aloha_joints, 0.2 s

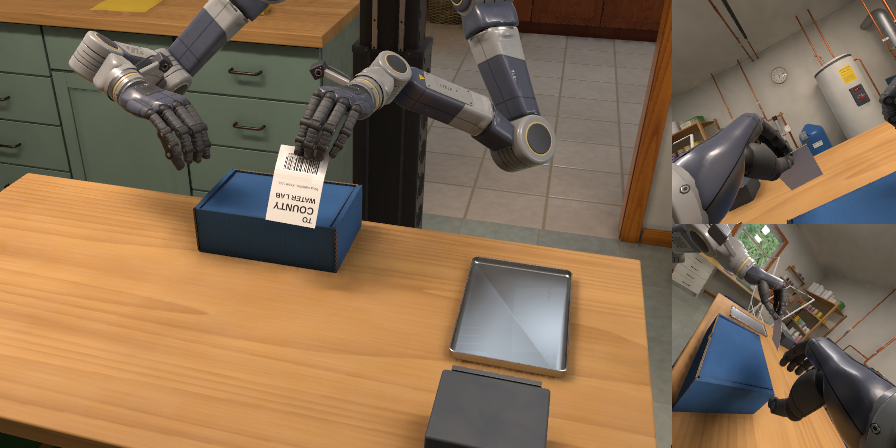R joints 55 52 -54 83 100 -74 -60, 538 -176 145, 23 45 -87, 31 81 50, 49, tips 15 15 124, 21 79 125, 4 79 125, -13 80 122, -28 82 109. L joints 35 34 -77 113 -27 -53 64, 559 26 191, 74 -25 -63, -65 -1 -76, 0, tips 16 -41 124, 21 -52 126, 4 -52 125, -12 -50 121, -27 -49 109. Torso joints 597. Base. Camera 1502 367 644, -83 -26 -50, -29 96 -1
[0.609, 0.597, -1.337, 1.972, -0.472, -0.933, 1.113, 0.00, 0.016, -0.041, 0.124, 0.021, -0.052, 0.126, 0.004, -0.052, 0.125, -0.012, -0.050, 0.121, -0.027, -0.049, 0.109, 0.959, 0.903, -0.948, 1.449, 1.745, -1.299, -1.043, 0.51, 0.015, 0.015, 0.124, 0.021, 0.079, 0.125, 0.004, 0.079, 0.125, -0.013, 0.080, 0.122, -0.028, 0.082, 0.109, 0.597, 0.000, 0.000, 0.000]

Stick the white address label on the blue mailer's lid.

[0.501, 0.483, -1.385, 1.972, -0.745, -0.968, 1.198, 0.00, 0.017, -0.047, 0.122, 0.021, -0.048, 0.124, 0.004, -0.050, 0.124, -0.012, -0.050, 0.121, -0.027, -0.049, 0.109, 0.958, 0.902, -0.949, 1.448, 1.745, -1.299, -1.044, 0.52, 0.015, 0.015, 0.124, 0.022, 0.080, 0.125, 0.004, 0.078, 0.125, -0.013, 0.080, 0.122, -0.028, 0.082, 0.109, 0.598, 0.000, 0.000, 0.000]
